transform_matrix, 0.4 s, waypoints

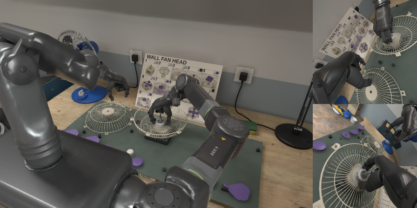R 543 1 99, 0 0 -100, -10 100 0, 42, tips 15 19 124, 24 75 125, 7 76 125, -10 40 66, -21 39 59. L 552 211 172, 0 0 -100, -77 64 0, 32, tips 15 -14 124, 15 -79 125, 6 -43 74, -10 -40 66, -21 -39 59. Base. Camera -187 -304 714, 76 34 -55, 40 -92 -1
right matrix: -0.995 -0.099 -0.002 0.543 -0.099 0.995 -0.005 0.001 0.002 -0.005 -1.000 0.099; gripper: 0.042; thumb: 0.015 0.019 0.124; index: 0.024 0.075 0.125; middle: 0.007 0.076 0.125; ring: -0.010 0.040 0.066; little: -0.021 0.039 0.059
left matrix: -0.644 -0.765 -0.001 0.552 -0.765 0.644 -0.001 0.211 0.002 0.000 -1.000 0.172; gripper: 0.032; thumb: 0.015 -0.014 0.124; index: 0.015 -0.079 0.125; middle: 0.006 -0.043 0.074; ring: -0.010 -0.040 0.066; little: -0.021 -0.039 0.059
base: 0.000 0.000 0.000

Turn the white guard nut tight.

right matrix: -0.929 -0.370 -0.002 0.542 -0.370 0.929 -0.007 0.002 0.004 -0.005 -1.000 0.100; gripper: 0.038; thumb: 0.015 0.017 0.125; index: 0.024 0.069 0.125; middle: 0.007 0.071 0.125; little: -0.020 0.039 0.059
left matrix: -0.644 -0.765 -0.002 0.552 -0.765 0.644 -0.002 0.212 0.003 0.000 -1.000 0.172; index: 0.015 -0.078 0.126; little: -0.021 -0.039 0.060
